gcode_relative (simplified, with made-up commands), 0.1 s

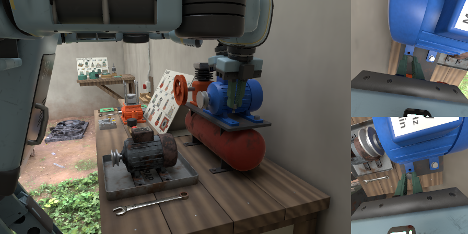R 570 -103 231, 1 16 -99, 100 -2 0, 14. L 655 75 231, 0 -17 -98, -100 3 -1, 14. Base. Camera 185 -695 378, 32 91 -26, 94 -34 -2

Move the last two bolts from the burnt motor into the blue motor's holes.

T1 G91 G1 X0.2 Y0.0 Z-1.3 A0.0 B0.0 C0.0 S0.0
T2 G91 G1 X0.2 Y-0.1 Z-1.1 A0.0 B0.0 C0.0 S0.1
